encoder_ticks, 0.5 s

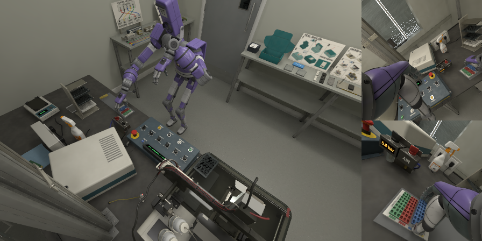R joints 75 19 -52 72 22 -64 42, 652 -98 796, 1 0 -100, 100 1 1, 68, tips 14 6 124, 24 89 125, 6 89 125, -10 42 56. L joints 112 51 -42 116 71 -110 50, 485 217 1179, 0 0 -100, -100 0 0, 96, tips 15 12 123, 21 -106 124, 4 -106 125, -13 -107 122. Torso joints 418. Base. Camera 1138 894 1855, -52 -38 -77, -64 76 5
2899,2266,1454,2868,2297,1316,2524,68,14,6,124,24,89,125,6,89,125,-10,42,56,3317,2631,1566,3363,2858,791,2616,96,15,12,123,21,-106,124,4,-106,125,-13,-107,122,418,0,0,2048

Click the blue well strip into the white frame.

2899,2262,1452,2863,2296,1315,2523,53,16,25,123,23,80,125,6,80,124,-10,42,57,3317,2632,1566,3363,2858,791,2616,96,15,12,123,21,-106,124,4,-106,125,-13,-107,122,418,0,0,2048
